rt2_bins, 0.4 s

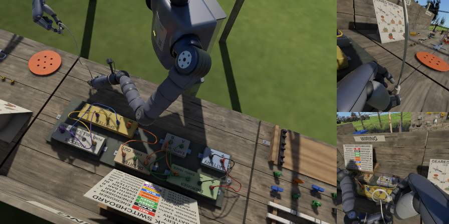R 517 -181 400, -51 44 -74, 65 76 0, 3, tips 15 34 124, 16 59 126, 6 45 62, -10 43 56, -22 42 50. L 467 -145 40, 32 -70 -64, -93 -35 -8, 17, tips 15 -25 124, 15 -69 125, 6 -44 74, -10 -40 66, -21 -40 59. Base. Camera 378 626 1081, -23 -37 -90, -93 36 9

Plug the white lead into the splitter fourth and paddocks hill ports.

0 128 128 128 128 128 128 255 128 128 128 128 128 128 128 128 128 128 128 128 128 128 128 129 125 125 128 128 128 212 128 128 128 128 128 128 128 128 128 128 128 128 128 128 128 128 128 128
